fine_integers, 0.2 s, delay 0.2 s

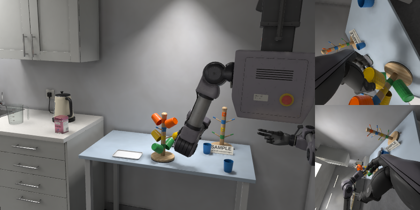R 450 -21 1090, -47 84 26, 80 53 -28, 72, tips 15 4 125, 24 90 126, 5 90 126, -11 40 66, -27 38 59. L 455 449 1011, 34 78 -52, -69 58 43, 42, tips 15 -17 125, 23 -75 126, 5 -74 125, -12 -42 56, -28 -40 51. Base. Camera -1181 71 1568, 92 31 -22, 33 -95 3
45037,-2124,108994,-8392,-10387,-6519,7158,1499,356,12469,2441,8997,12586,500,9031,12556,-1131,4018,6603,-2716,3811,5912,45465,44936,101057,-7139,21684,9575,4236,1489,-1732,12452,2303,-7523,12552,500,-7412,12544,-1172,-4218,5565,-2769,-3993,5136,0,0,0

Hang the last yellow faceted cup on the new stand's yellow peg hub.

45017,-2141,108989,-8391,-10388,-6520,7148,1492,389,12471,2449,9017,12585,500,9052,12557,-1159,4094,6528,-2743,3805,5921,46834,47761,99241,-6892,21523,9424,2789,1603,-3066,12258,2211,-6853,12448,500,-6845,12381,-1159,-4222,5558,-2748,-4001,5130,7,3,0
